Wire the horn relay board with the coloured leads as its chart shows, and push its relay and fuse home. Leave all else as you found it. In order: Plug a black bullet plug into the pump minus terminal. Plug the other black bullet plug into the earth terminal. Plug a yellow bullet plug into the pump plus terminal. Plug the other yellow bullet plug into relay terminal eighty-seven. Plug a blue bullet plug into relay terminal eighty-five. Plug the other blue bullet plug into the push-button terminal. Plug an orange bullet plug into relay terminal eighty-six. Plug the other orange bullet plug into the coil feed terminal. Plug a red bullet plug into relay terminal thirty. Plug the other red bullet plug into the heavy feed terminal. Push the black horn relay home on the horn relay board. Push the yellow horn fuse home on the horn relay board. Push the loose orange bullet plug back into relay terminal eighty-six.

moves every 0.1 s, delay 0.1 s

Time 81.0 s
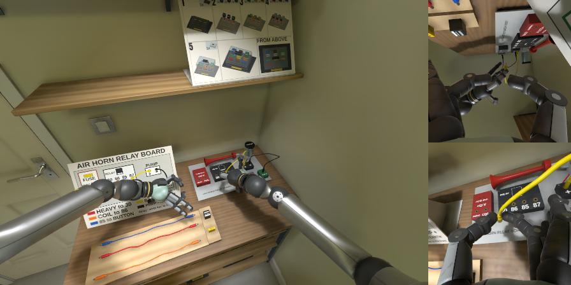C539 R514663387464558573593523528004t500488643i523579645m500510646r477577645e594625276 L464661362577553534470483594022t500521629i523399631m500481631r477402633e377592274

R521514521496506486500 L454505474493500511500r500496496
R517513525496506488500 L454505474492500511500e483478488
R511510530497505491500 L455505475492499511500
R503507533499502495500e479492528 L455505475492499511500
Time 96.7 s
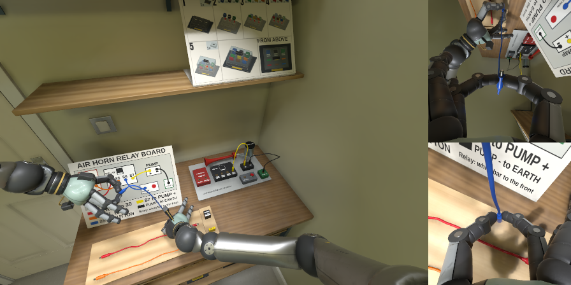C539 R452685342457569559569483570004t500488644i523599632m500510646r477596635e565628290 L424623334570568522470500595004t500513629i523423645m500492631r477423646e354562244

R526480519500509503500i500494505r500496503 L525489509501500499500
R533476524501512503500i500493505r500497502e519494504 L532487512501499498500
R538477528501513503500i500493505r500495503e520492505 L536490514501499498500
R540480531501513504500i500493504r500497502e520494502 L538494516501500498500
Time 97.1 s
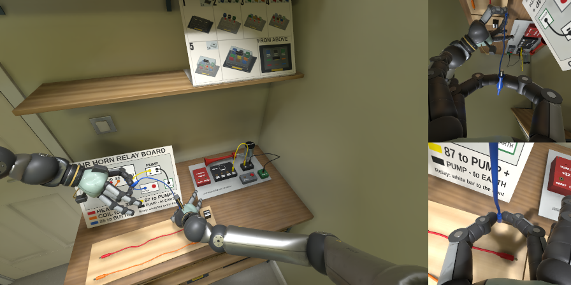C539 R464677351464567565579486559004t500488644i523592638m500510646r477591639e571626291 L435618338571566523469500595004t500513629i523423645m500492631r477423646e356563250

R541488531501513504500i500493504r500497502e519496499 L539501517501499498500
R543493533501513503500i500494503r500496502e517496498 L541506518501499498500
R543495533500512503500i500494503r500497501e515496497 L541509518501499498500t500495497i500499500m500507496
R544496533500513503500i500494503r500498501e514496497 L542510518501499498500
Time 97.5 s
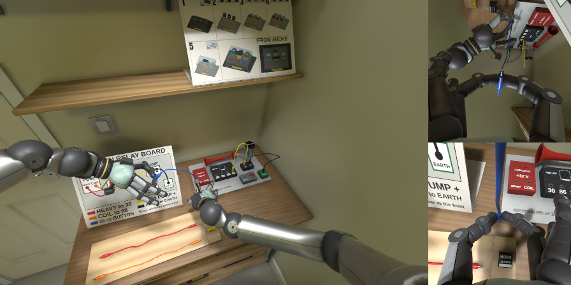C539 R482672366474565571590490542004t500488644i523584642m500510646r477586642e580624290 L452620346573564524469500595004t500513629i523423645m500492631r477423646e361566261

R544496533501513503500i500494503r500497502e512497498 L541510518501499498500t500494497m500508495
R543495533501513503500r500495502e510497498 L541510517501499498500t500493496m500510494
R543496533501512503500r500497502e508498498 L541510518501499498500t500494497m500508495
R542496533501512503500e506498499 L540510518501500498500t500494496m500510494
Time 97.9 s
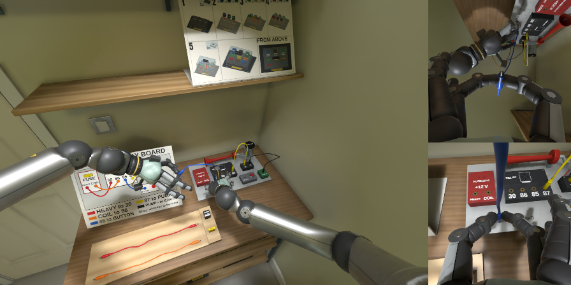C539 R501671380485564575597494524004t500488644i523578645m500510646r477581644e586622289 L470625354575561526468500595004t500513629i523422645m500492631r477423646e369572274

R538497535501511503500r500498501e501498503 L536510520501500498500i500501500m500509495
R530498535501509502500r500500499e494498507 L528510522501499498500m500510494
R517499536501506501500e486498512 L515511524t500496497m500506496
R506501535500503501500r500499500e480497516 L503512524501499499500t500495497m500508496
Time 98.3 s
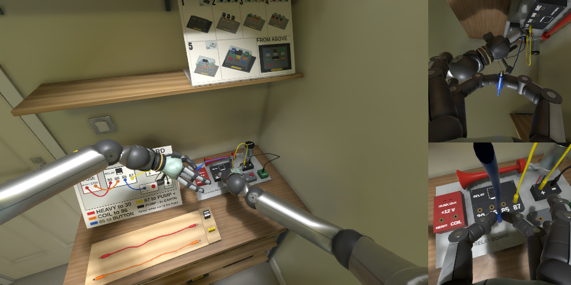C539 R517671396495563578600497509004t500488644i523578645m500510646r477580644e587621289 L484630364577559526468500595004t500513629i523423645m500492631r477423646e380577285

R499502530r500497501 L497510521501499498500t500496497m500506496
R497501523 L496508516
R499499512 L497504508
Lt500496498
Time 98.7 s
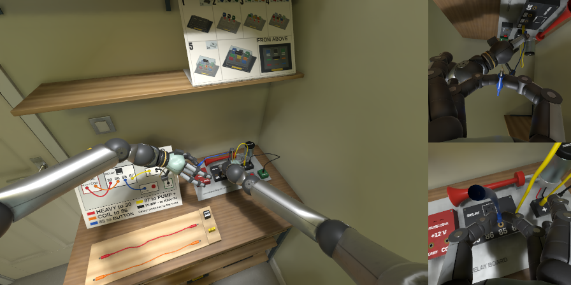C539 R517672409495563578600498508004t500488644i523578645m500510646r477578645e580620295 L484634373577557527467500594004t500513628i523423645m500491631r477423646e387579289

hold
R500499498
hold
hold
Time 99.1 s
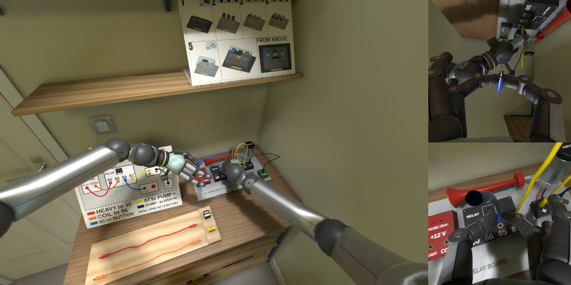C539 R517672409495563578600498508004t500488644i523578645m500510646r477578645e579620296 L483634373577557527467500594004t500513629i523423645m500491631r477423646e387579290

R499499500
L500500498
hold
hold
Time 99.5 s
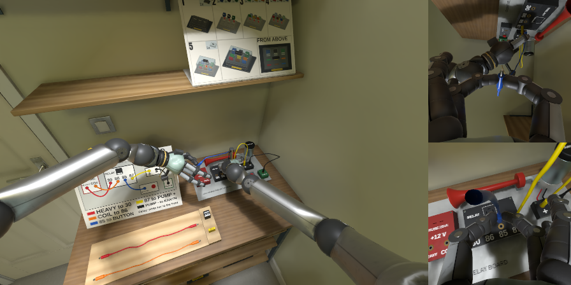C539 R517672409495563578600498508004t500488644i523578645m500510646r477578645e578620296 L483634373577557527467500594004t500513629i523423645m500491631r477423646e387579290

R500499499
hold
R500502499500500499500
R500507497500500498500
R500511496501500497500
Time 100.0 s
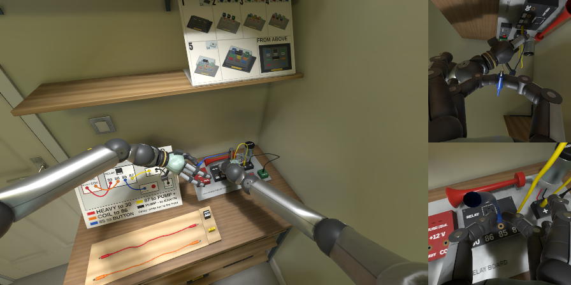C539 R517673409496563578600497508004t500488644i523578645m500510646r477578645e578620296 L483634373577557527467500594004t500513629i523423645m500491631r477423646e387579290

R500513497
R500511498500500499500
R501508498
R501506499
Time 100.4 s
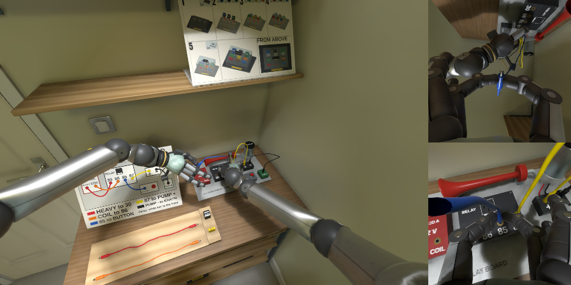C539 R517679408497563578600495508004t500488644i523578645m500510646r477578645e576621296 L483634373577557527467500594004t500513629i523423645m500491631r477423646e387579290

R501505499
R500504499
R500505498
R500507498e496499503
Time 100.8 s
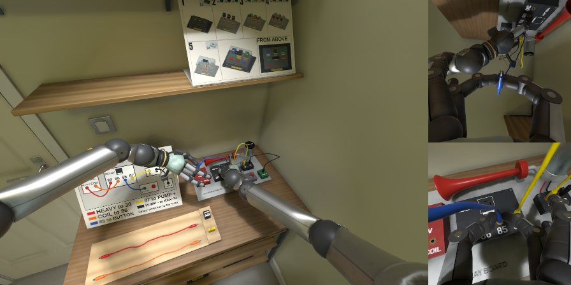C539 R517681409497563578600495508004t500488644i523578645m500510646r477578645e575621296 L483634373577557527467500594004t500513629i523423645m500491631r477423646e387579290

R500511498e495499503 L500499499
R501514498
R501517497
R502519497
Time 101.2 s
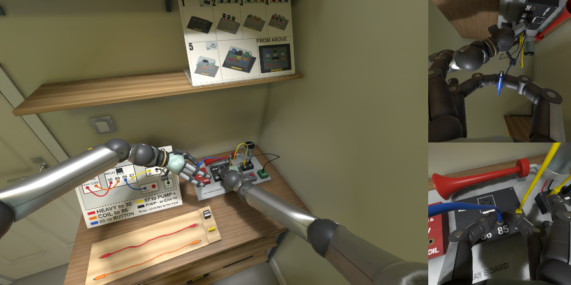C539 R517683409497562579600495507004t500488644i523578645m500510646r477578645e575621297 L483634373577557527467500594004t500513629i523423645m500491631r477423646e387580291

hold
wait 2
R501509497
R501510497
hold
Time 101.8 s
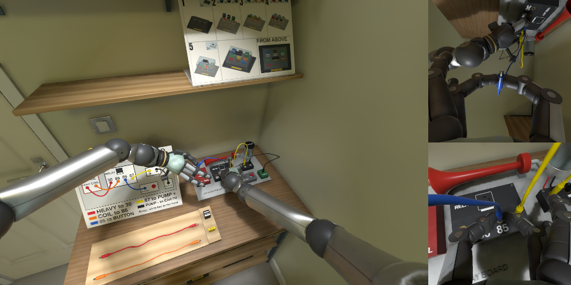C539 R517685409498562579600494508003t500488644i523578645m500510646r477578645e573621297 L483634373577557527467500594004t500513629i523423645m500491631r477423646e387580291

hold
R500507498
R500503498
R500500498
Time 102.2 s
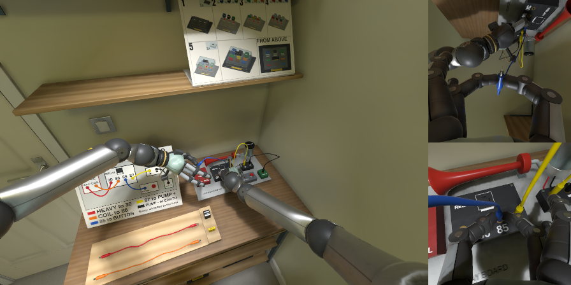C539 R517685409498562578600494508003t500488644i523578645m500510646r477578645e573621297 L483634373577557527467500594004t500513629i523423645m500491631r477423646e387580291

R500498498
R500498498
R500498498
hold
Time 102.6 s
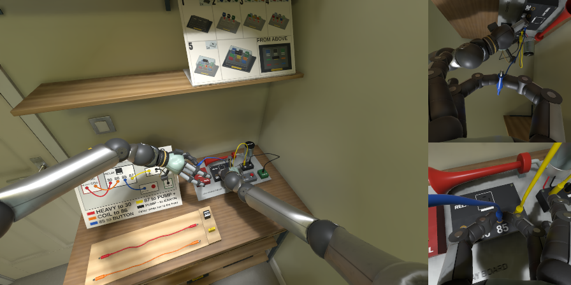C539 R517685408498563578600494508004t500488644i523578645m500510646r477577645e574621296 L483634373577557527467500594004t500513629i523423645m500491631r477423646e387579290

hold
R499499499t500514493m500477488
R498500499t500505498m500492497
Rt500499500m500500501
R499499497m500500499
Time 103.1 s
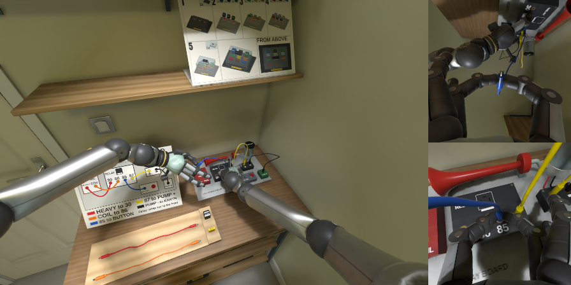C539 R516685409498563578600494508005t500488644i523578645m500511647r477578645e573622296 L483634373577557527467500594004t500513629i523423645m500491631r477423646e386579290

R500495491t500499500m500500499
R501491483t500499500
R502486476t500496500m500501499e518500492
R504482471t500492500i500508496m500507500r500508496e522499491 L501500497501500500500
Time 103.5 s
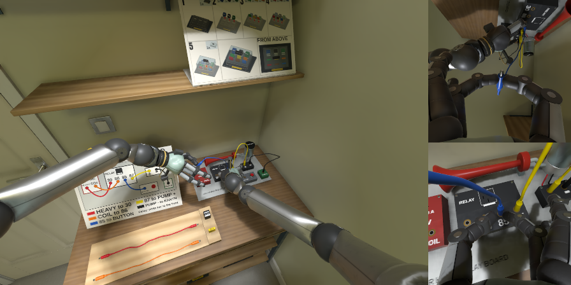C539 R517682403497563578600494508007t500487644i523578645m500512646r477577645e577622293 L483634373577557527467500594004t500513629i523423645m500491631r477423646e387579290

R505479466501500501500i500514492r500517491e525499487 L505505494503500499500
R506481460501499503500t500495501i500516491m500506501r500515492e530499482 L509512490505500497500
R510483455501497505500t500497501i500515490r500513491e537497475 L512518486506501496500
R513487451501495508500i500512491r500511492e541494469 L514521484508501495500
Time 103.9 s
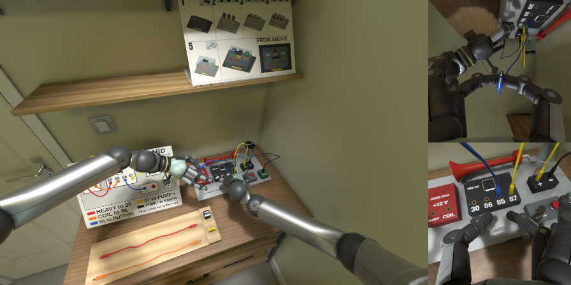C539 R519674388495562578600497509021t500480644i523592638m500519646r477592638e589621287 L486638370579554530467496594004t500513629i523423645m500491631r477423646e386583288

R515489448501494509500i500508493m500501500r500509493e544489467 L515522484508501495500
R515490447501494510500e543485468 L516522483508501495500t500495497m500507496
R513489448501494511500r500502498e541480470 L516522483509500494500t500496498m500506497
R508486450501493512500i500502499r500502498e538475473 L515523483509500494500t500495497i500499500m500507496
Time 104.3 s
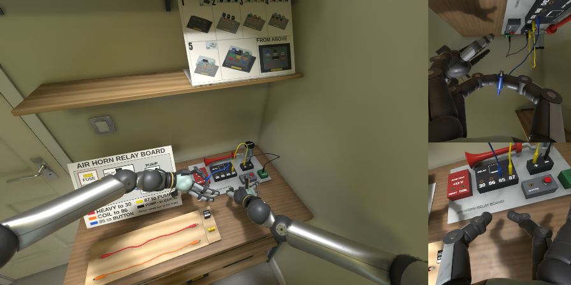C539 R524670369482560578598509516023t500479645i523601630m500520647r477601631e608617273 L492646365583545533468489594004t500513629i523423645m500491631r477423646e386592283

R498480457501492513500 L515522484508501495500t500496498m500506497
R488475465502491515500 L514521484508501495500
R479472474502490516500 L512519487507501496500
R473473481501490516500r500503497 L509513490505500497500
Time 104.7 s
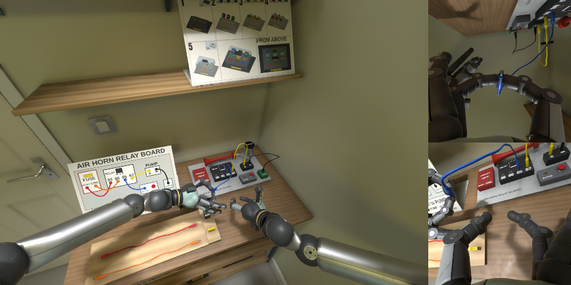C539 R522660349459551575591531529023t500479645i523603629m500520647r477600631e621607264 L499657357587533537468479592004t500513629i523422645m500491631r477423646e389603278

R472478490501492514500 L504506494
R474486499501494511500 L500502497501500499500
R478495507501496506500
R484503511
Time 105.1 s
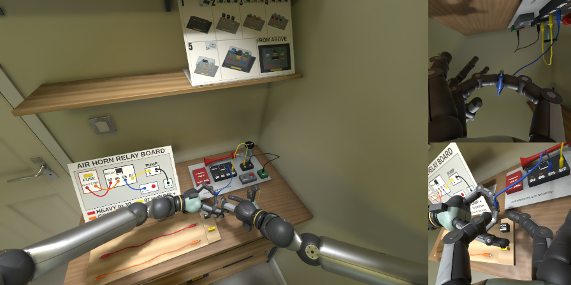C539 R510652346442540571580547538023t500479645i523603629m500520647r477600631e622606264 L501660355588529538468477592004t500513629i523422645m500491631r477423646e390607276

R492504508
hold
hold
R500499498
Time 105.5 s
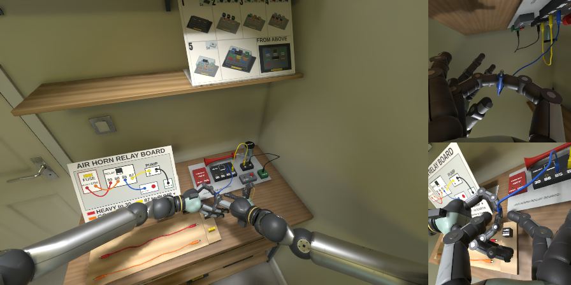C539 R507653349441540571579547539023t500479645i523603629m500520647r477600631e619609265 L501660355588529538468477592004t500513629i523422645m500491631r477423646e391607276

hold
R499500499
hold
R499500498
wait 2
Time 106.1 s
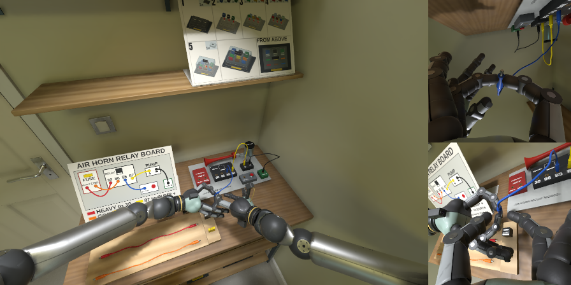C539 R507653349441540571579547539023t500479645i523603629m500520647r477600631e618609265 L501660355588529538468477592004t500513629i523422645m500491631r477423646e391607276

R500499499
hold
R498501502
R494503506501501499500e492507506
R491505509502501498500e488510507
